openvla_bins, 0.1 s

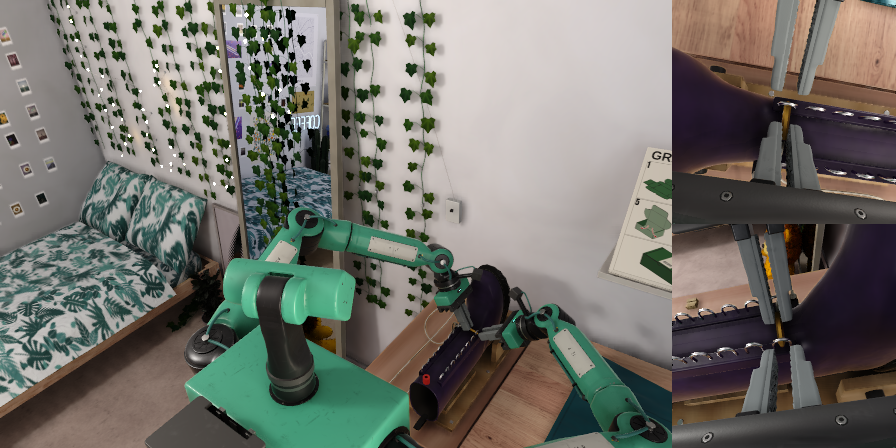R 404 296 1384, -56 29 77, 64 -44 63, 13. L 360 276 1414, 43 89 18, -64 44 -63, 6. Base. Camera 1903, -10 -86 -51

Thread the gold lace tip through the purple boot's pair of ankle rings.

127 129 129 125 130 125 29 131 129 127 125 130 126 0 128 128 128
